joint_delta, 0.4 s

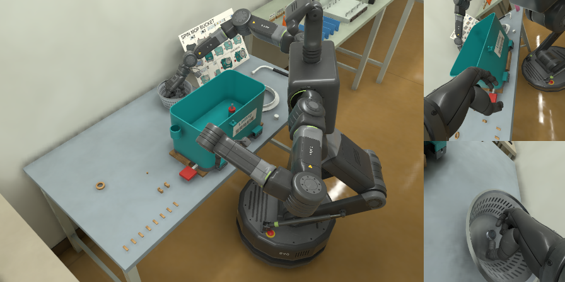R joints 101 36 -126 70 -53 24 148, 630 -212 718, 0 0 -100, 73 69 0, 23, tips 16 20 107, 17 73 107, 6 43 74, -10 41 66, -22 39 60. L joints 114 91 -95 118 126 -80 -59, 330 327 925, 0 0 -100, -7 100 0, 40, tips 15 -19 125, 24 -74 125, 6 -74 125, -10 -40 66, -21 -39 59. Torso joints 195. Base. Camera 217 1160 1848, 12 -70 -71, -99 -16 0

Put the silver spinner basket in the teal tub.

R473493510481504491483501t500500500i499500500m500500500r500500500l500500500 L500500500500500500500499t500500500i500501500r500500500l500500500 B500500500
